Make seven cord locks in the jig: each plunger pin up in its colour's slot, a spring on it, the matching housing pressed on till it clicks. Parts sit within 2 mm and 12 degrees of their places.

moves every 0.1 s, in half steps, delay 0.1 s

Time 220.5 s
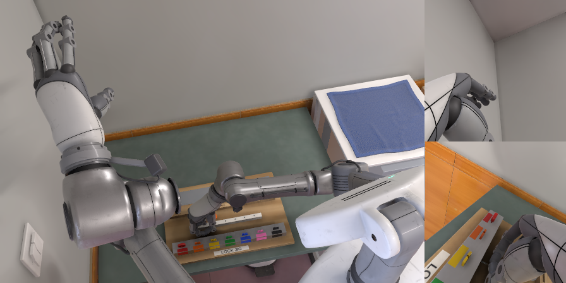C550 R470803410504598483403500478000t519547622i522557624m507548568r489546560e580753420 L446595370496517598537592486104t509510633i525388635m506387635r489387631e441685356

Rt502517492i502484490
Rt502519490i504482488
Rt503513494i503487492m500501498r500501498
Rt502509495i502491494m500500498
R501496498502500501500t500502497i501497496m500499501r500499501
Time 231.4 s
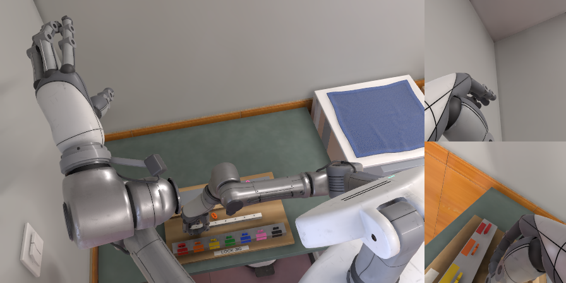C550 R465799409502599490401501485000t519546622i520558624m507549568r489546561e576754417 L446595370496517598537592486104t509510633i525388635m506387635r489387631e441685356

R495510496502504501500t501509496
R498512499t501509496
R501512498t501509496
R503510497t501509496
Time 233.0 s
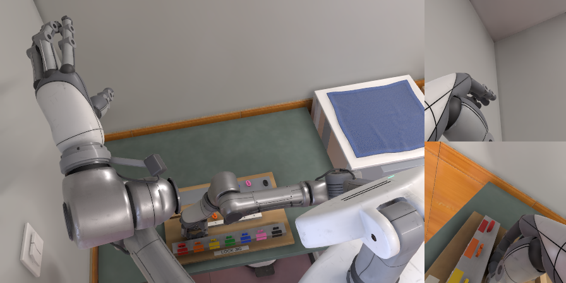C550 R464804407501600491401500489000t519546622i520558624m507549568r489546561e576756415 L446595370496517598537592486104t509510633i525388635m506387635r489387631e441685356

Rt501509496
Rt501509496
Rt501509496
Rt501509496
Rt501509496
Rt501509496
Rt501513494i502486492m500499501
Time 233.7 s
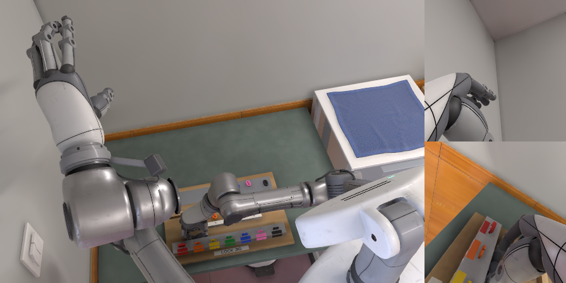C550 R464804407501600491401500488000t519546622i520558624m507549568r489546561e576756415 L446595370496517598537592486104t509510633i525388635m506387635r489387631e441685356

Rt502518491i503482489
Rt502519491
Rt502519490i504481488m500501500
Rt502519490m500501499
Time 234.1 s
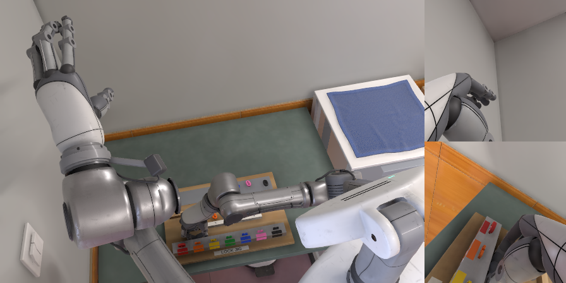C550 R464804407501600491401500488000t519547622i519558624m507548568r489546561e576756415 L446595370496517598537592486104t509510633i525388635m506387635r489387631e441685356

Rt502519490
Rt502519490
Rt502519490
Rt502519490
Rt502519490
Rt502519490
Rt502519490
Rt502519490
R502498501t502519490
R500498504t502519490
R500496506t502519490
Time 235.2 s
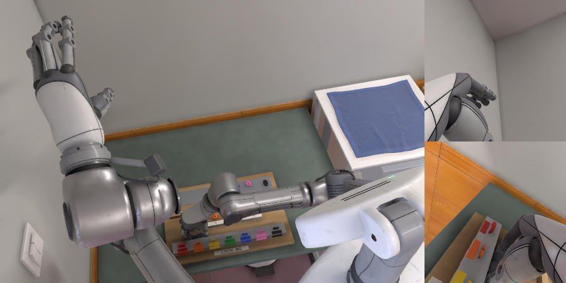C550 R464804407501600491401500488000t519547622i520558624m507549568r489546561e576756415 L446595370496517598537592486104t509510633i525388635m506387635r489387631e441685356

R500496504t502519490
R500498504t502519490
Rt502519490
Rt502519490
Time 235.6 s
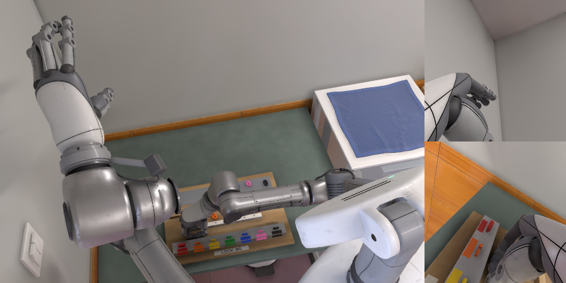C550 R464803408501600491401500488000t519547622i520558624m507549568r489546561e575756415 L446595370496517598537592486104t509510633i525388635m506387635r489387631e441685356

R500498500t502519490
Rt502519490
Rt502519490
Rt502519490
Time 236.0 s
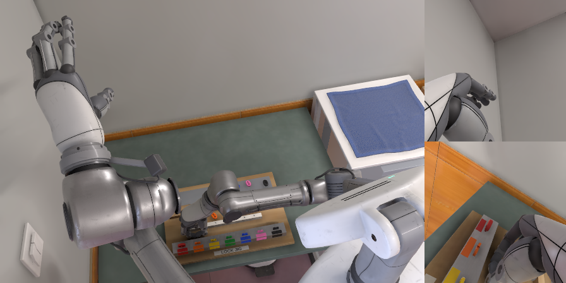C550 R464803409501600491401500488000t519547622i520558624m507549568r489546561e575756415 L446595370496517598537592486104t509510633i525388635m506387635r489387631e441685356

Rt502519490
R503502499t502519490
Rt502519490
Rt502519490
Rt501510496i502490495
Rt500501500i500499500
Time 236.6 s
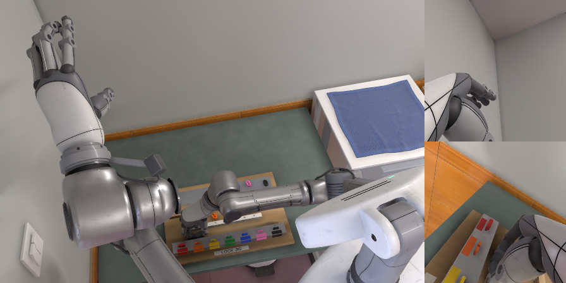C550 R464804409501600491401500488000t519547622i520558624m507549568r489546561e575756415 L446595370496517598537592486104t509510633i525388635m506387635r489387631e441685356

Rt500499500i500501500m500500501r500500501
Rt499494500i499504500m500499506r500498505
Rr500497507
Rt499495500m499500506r500498507
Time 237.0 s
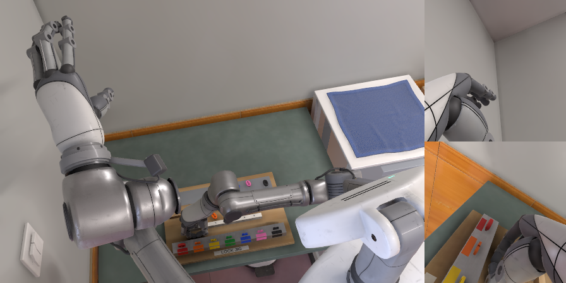C550 R464804409501600491401500488000t518543622i519560624m507548571r489545564e576756415 L446595370496517598537592486104t509510633i525388635m506387635r489387631e441685356

Rm499500506r500499505
Rm500500502r500500503
Rm500500502r500500502
Rm500500502
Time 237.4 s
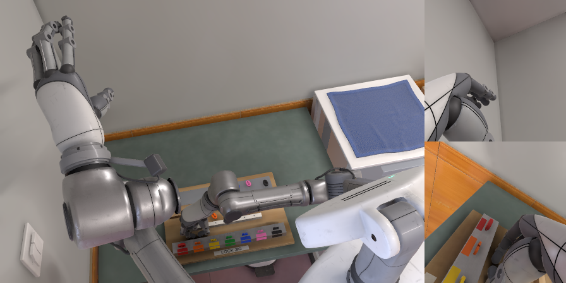C550 R464804409501600491401500488000t518540622i519562624m507548576r489543570e576756415 L446595370496517598537592486104t509510633i525388635m506387635r489387631e441685356

Rm500499504
R500498500
R499498502
R501498503
R501498503
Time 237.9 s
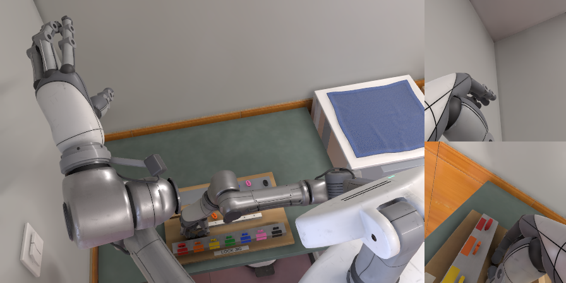C550 R464804409501600491401500488000t518540622i519562624m507547580r489543571e575755416 L446595370496517598537592486104t509510633i525388635m506387635r489387631e441685356

hold
hold
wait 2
R500498500500502500500r500500501
R501498503497504501500
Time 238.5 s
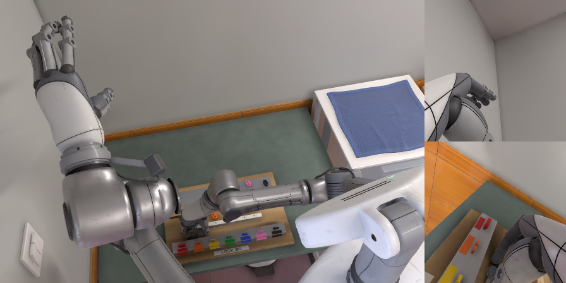C550 R464804410501600491401500489000t518540622i519562624m507547580r489543571e575755416 L446595370496517598537592486104t509510633i525388635m506387635r489387631e441685356

R500498504494504500500
R500498504494504500500
R499498502496502500500
hold
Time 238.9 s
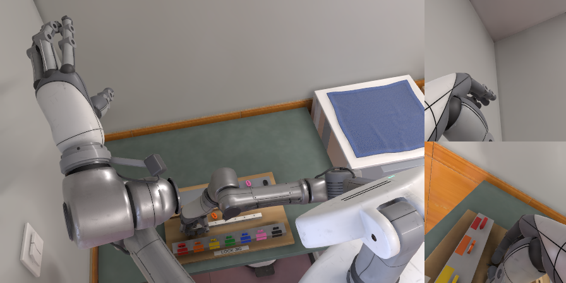C550 R463804410501599487400500491000t518540622i519562624m507547580r489543572e575755416 L446595370496517598537592486104t509510633i525388635m506387635r489387631e441685356

hold
R501500498
R502502496
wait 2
Rt501502500i500498500
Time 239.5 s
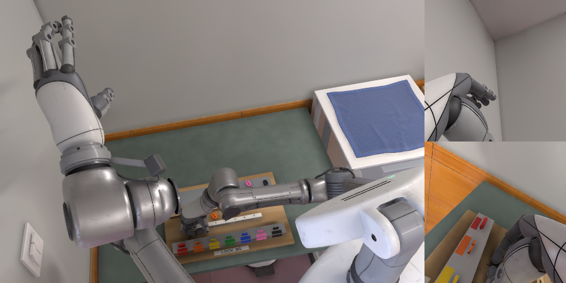C550 R463804410501599487400500491000t518540622i519562624m507547580r489543572e575755416 L446595370496517598537592486104t509510633i525388635m506387635r489387631e441685356

Rt501505500i500495500
Rt501505500
Rt501505500i501495500
Rt500502499i500498499
